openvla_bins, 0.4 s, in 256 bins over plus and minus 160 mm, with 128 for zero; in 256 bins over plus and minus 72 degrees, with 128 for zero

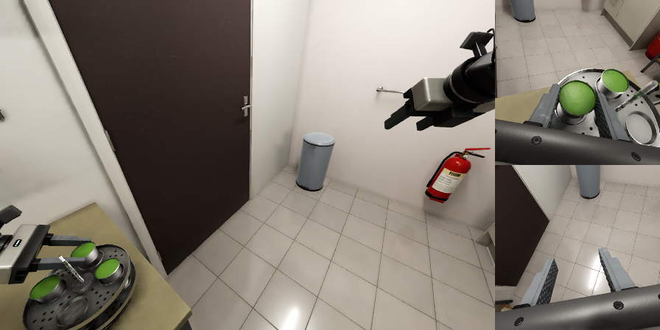R 352 -91 406, 8 23 97, 99 6 -10, 57. L -401 209 443, 76 28 59, 43 48 -77, 46. Base. Camera 542, 0 -85 -53

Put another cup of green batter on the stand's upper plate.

128 128 128 128 128 128 132 127 138 135 128 128 128 84 128 128 128
